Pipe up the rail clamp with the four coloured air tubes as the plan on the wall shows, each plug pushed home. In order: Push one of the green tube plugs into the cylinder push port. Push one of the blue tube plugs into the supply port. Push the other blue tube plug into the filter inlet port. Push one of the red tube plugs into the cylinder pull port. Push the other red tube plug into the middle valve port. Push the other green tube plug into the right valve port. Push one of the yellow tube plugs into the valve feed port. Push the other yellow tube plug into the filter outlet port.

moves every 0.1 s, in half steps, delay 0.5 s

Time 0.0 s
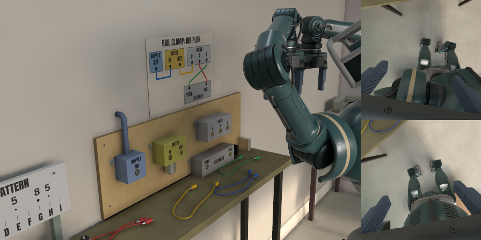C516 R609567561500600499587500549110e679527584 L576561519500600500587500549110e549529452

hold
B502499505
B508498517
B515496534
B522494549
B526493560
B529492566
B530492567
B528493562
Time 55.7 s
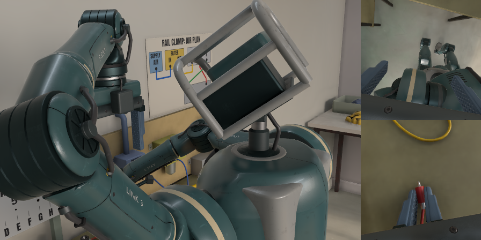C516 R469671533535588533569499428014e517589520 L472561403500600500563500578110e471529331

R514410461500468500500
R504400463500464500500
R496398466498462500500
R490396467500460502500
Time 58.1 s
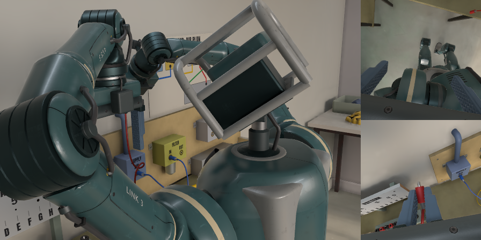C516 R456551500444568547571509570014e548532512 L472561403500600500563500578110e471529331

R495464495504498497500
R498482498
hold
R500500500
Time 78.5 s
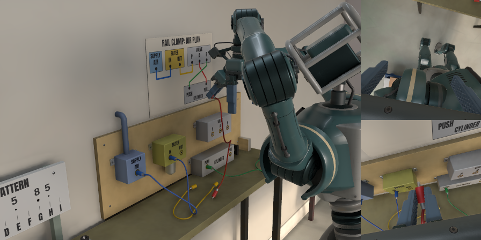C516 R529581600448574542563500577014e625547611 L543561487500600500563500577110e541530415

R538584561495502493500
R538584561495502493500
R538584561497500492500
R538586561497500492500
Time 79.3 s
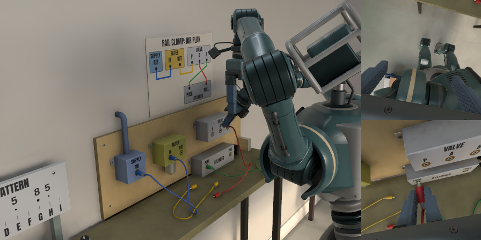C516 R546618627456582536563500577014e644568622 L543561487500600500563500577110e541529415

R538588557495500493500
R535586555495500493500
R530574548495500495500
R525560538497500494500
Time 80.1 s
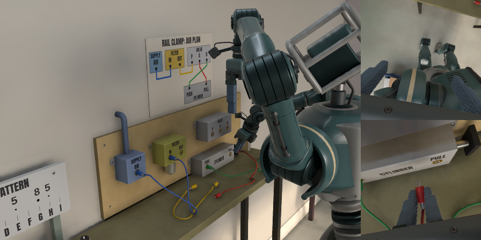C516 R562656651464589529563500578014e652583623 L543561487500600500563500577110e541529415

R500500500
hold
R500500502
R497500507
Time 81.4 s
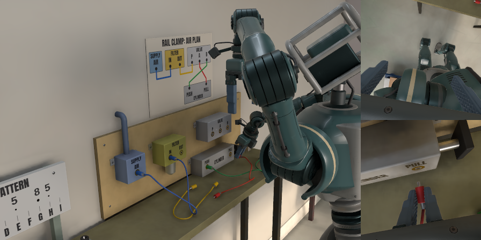C516 R562663661466590528563500577014e647584624 L543561487500600500563500577110e541529415

hold
hold
R496498503502500502500
R495498505
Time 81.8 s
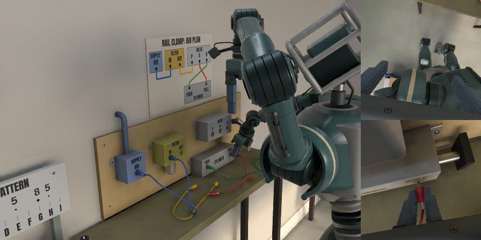C516 R559663664466590528564500577014e643585624 L543561487500600500563500577110e541529415

R491498510502500502500
R486498512503500504500
R482498515
R479500520
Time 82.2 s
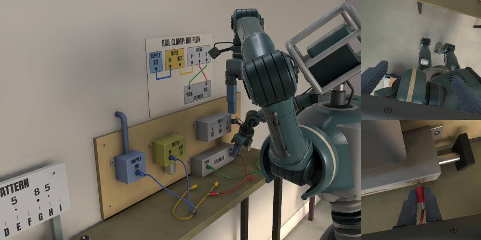C516 R559663664466590528564500577014e643585624 L543561487500600500563500577110e541529415

R479500520
R481500517505500505500
hold
hold
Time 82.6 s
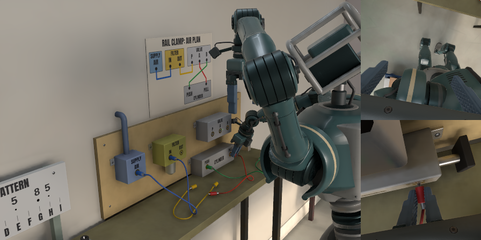C516 R559663664466590528564500577014e642585624 L543560486500600500563500577110e541529415

R479500520
R475498522505500507500
hold
hold
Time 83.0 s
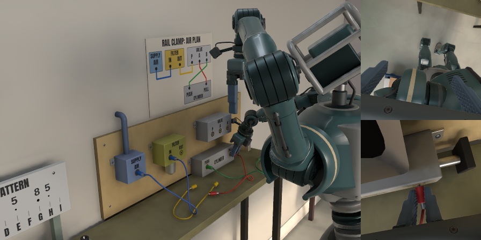C516 R558663665467590528564500577014e641586624 L543560486500600500563500577110e541529415

R479498520
hold
hold
R486498512505500503500
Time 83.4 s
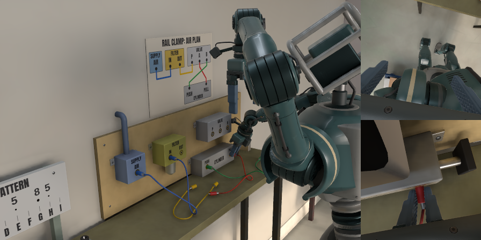C516 R558663665466590528564500577014e641586624 L543560486500600500563500577110e541529415

R493500505502500502500
R498500500
R502500498500500500500
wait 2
R500500498500500500517
hold
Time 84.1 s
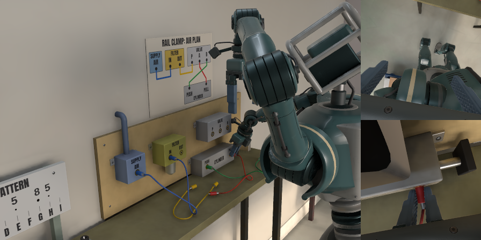C516 R558663665466590528564500577014e642586624 L543561487500600500563500577110e541529415

R500500500
hold
hold
hold
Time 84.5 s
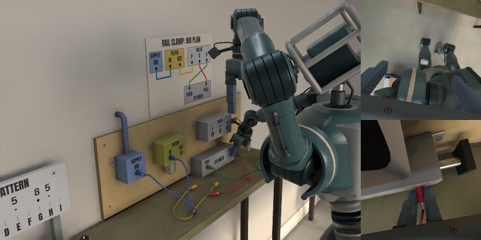C516 R558663665466590528564500577019e642585624 L543561487500600500563500577110e541529415

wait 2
R511478490
R520458474
R509458444500498500500
R490470413500494500500
R471486399500490500500e494482499
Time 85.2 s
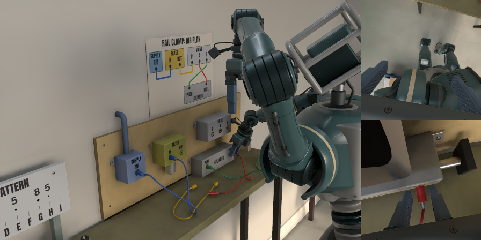C516 R558663665466590528564500577031e642585624 L543561487500600500563500577110e541529415

R460500395498484498500
R456506394497478496500
R458506393497474496500
R458506393497472496500
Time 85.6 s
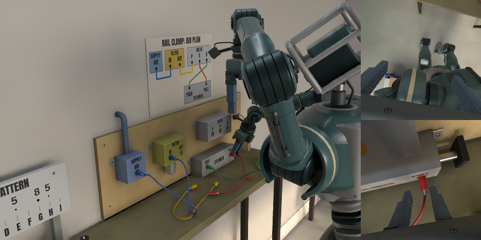C516 R559655653466590527562500578031e648582624 L543561487500600500563500577110e541529415

R456506394497468496500
R456504392497466496500e442492495
R458506391497466496500e438488492
R460506393499464496500
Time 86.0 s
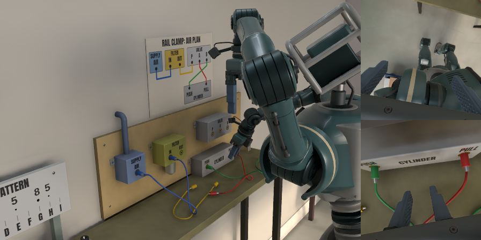C516 R552655633464591522552499586031e642580624 L543561487500600500563500577110e541529415

R461504397499460494500
R467504408499462494500
R471504426499466496500
R481502446499472496500
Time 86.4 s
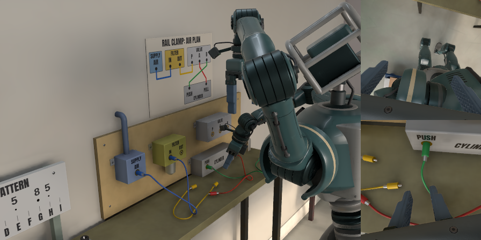C516 R543656609462592512530500596031e629578623 L543561487500600500563500577110e542530415

R488502463500480498500
R493500481
hold
R500500500
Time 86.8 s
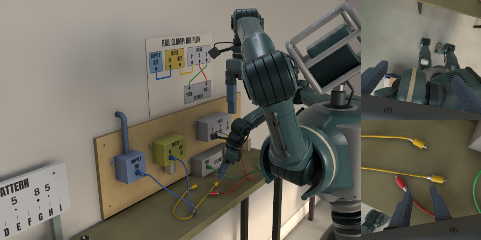C516 R535657588464593501501499600031e615579619 L543561487500600500563500577110e542530415

hold
R500502500500498500497
R496512499498494502500
R490522500499490504500
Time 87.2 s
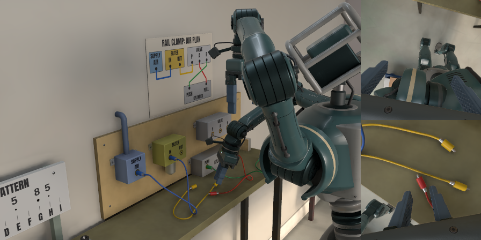C516 R532657581466594497489499599031e612579618 L543561487500600500563500577110e542530415

R486534498499488504500
R483542497499488506500
R488542498499492504500
R494536499
R498526500
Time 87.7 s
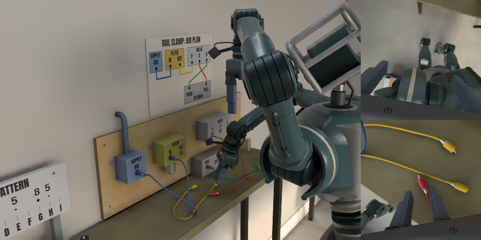C516 R532659581465593495486500599028e612581618 L543561487500600500563500577110e541530415

R500516498
R500510500
R500508500
hold
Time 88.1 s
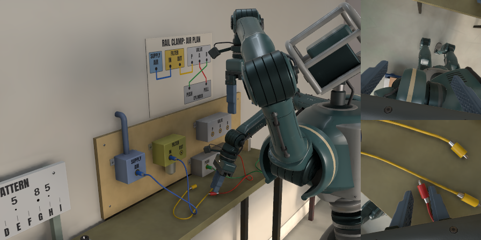C516 R529668580462592492479500598028e610586618 L543561487500600500563500577110e541530415

hold
R499502504500500500473
R499500506
hold
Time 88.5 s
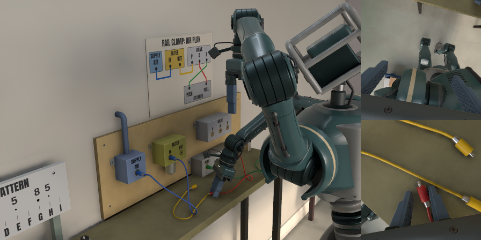C516 R529671580462592492479500598028e609588618 L543561487500600500563500577110e541530415

R498500502
hold
hold
hold
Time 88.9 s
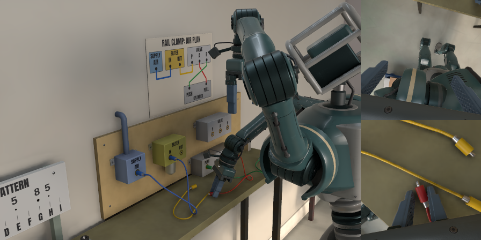C516 R529671581462592491479501598015e609588618 L543561487500600500563500577110e542530415

hold
R500476500
R502450502500502500500e509466503
R508426511500514500500e519448505
R515412520500530498500e527446506
R524410533501546496500
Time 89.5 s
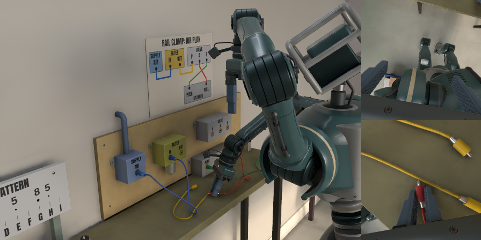C516 R528671581462592492479500598014e609588618 L543561487500600500563500577110e541530415

R530418544499554494500
R534428557499554494500
R536438571499550494500
R536452583499540496500
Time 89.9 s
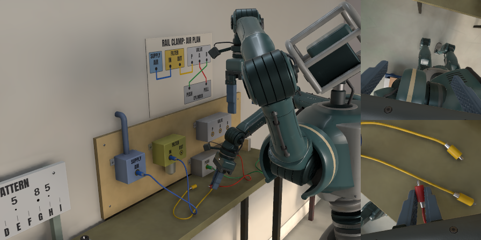C516 R530659583462592495487500599014e613579619 L543561487500600500563500577110e541529415

R535466591500530498500
R534474596500524498500e550494506
R532478596500522498500e541494503
R530478596500522498500
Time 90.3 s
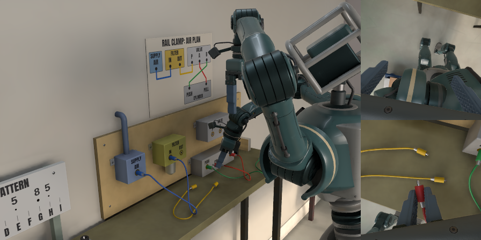C516 R536641593466594509526500597014e622570620 L543561487500600500563500577110e541529415

R532480594500522498500
R528482583500518498500
R523484567500514498500
R516488548500510500500
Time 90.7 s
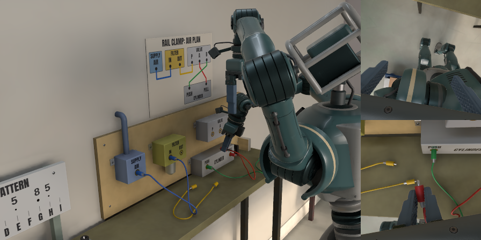C516 R544634614471594515547500588014e633569621 L543561487500600500563500577110e541530415

R510492533500508500500
R505496517
hold
hold
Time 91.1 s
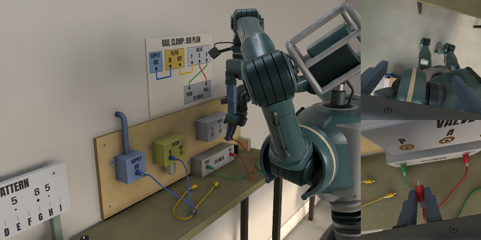C516 R550630633475595519560500580014e639570622 L543561487500600500563500577110e541529415

hold
R497500507
R494500513
R489500522
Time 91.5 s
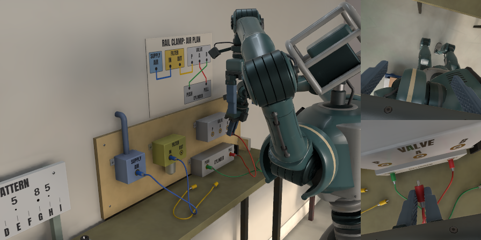C516 R552628639476595520563500577014e640570622 L543561487500600500563500577110e541529415

R486500529
R483500529
R482500523
R484500515
R487500508
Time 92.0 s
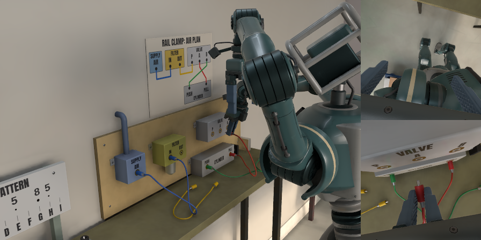C516 R551628641475595520563500577014e639570622 L543561487500600500563500577110e541529415

R495500505
hold
R498500502
R498500502502502500500
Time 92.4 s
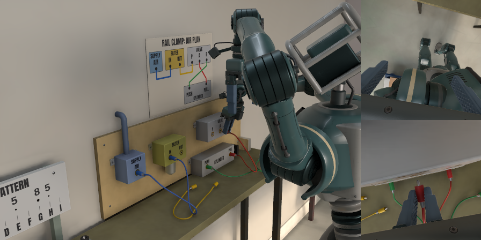C516 R547628647476595520563500578014e634571622 L543561487500600500563500577110e541529415

hold
hold
R497500505
hold
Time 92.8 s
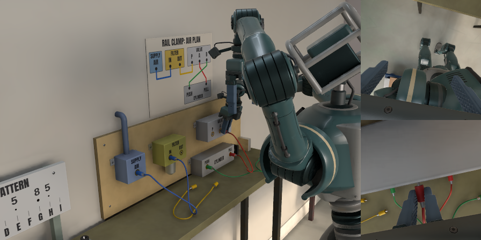C516 R546628647476595519563500578014e633571622 L543561487500600500563500577110e541529415

R491500508502500502500
R486500512503500504500e491494497
R482500515
R479500518
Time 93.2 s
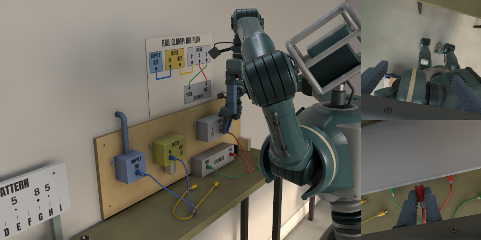C516 R546628647476595520564500577014e633571622 L543561487500600500563500577110e541529415

R481500517505500505500
hold
hold
R486500512
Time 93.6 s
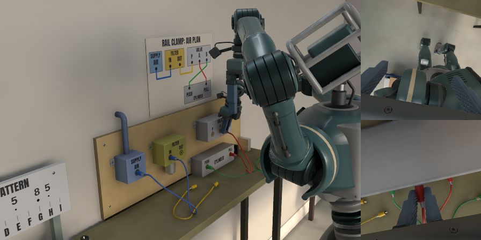C516 R546628648476595520564500577014e632570622 L543560487500600500563500577110e541530415

hold
hold
hold
hold
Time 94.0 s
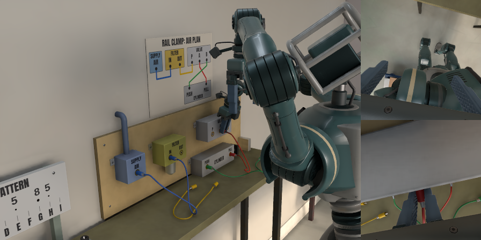C516 R545628649476595520564499577014e631570622 L543560486500600500563500577110e542530415

R491500508503500504500
R496500503500500502500
R500500500
R502500498500500500500
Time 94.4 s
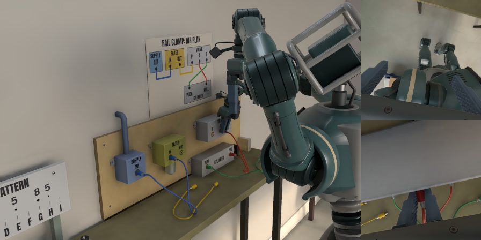C516 R545628649476595520564499577014e631570622 L543560486500600500563500577110e541530415

R501500496
hold
hold
R502500498500500500517
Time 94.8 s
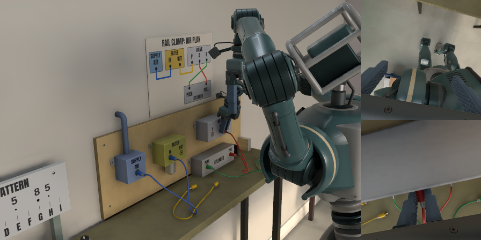C516 R545628649476595520563500577014e632570622 L543561487500600500563500577110e541530415

R500500498
hold
hold
hold
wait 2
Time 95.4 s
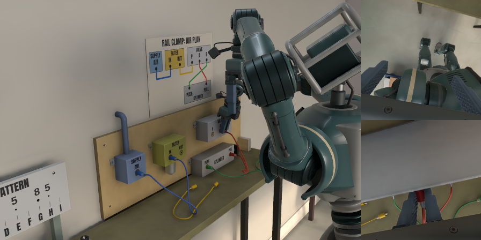C516 R545628648476595520563499577020e632570622 L543561487500600500563500577110e541530415

hold
R509478494
R524460488
R550468498
R575494514
R590518532500500502500
